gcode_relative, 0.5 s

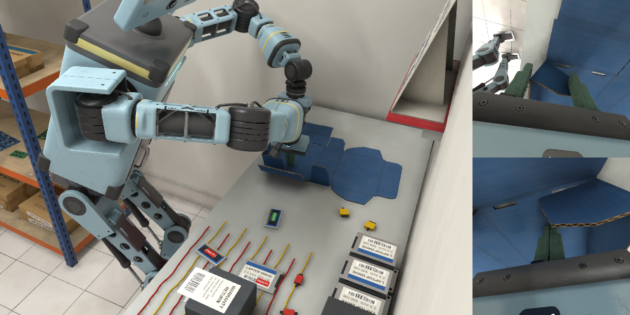R 498 96 17, 8 29 -95, -96 28 0, 0. L 493 267 47, -4 -13 -99, 96 -28 0, 60. Base. Camera 477 -1034 806, -11 82 -57, 99 14 -1

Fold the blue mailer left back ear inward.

T1 G91 G1 X0.0 Y0.0 Z0.0 A0.0 B0.0 C0.0 S5.0
T2 G91 G1 X10.5 Y18.2 Z60.6 A0.4 B0.6 C7.8 S60.3
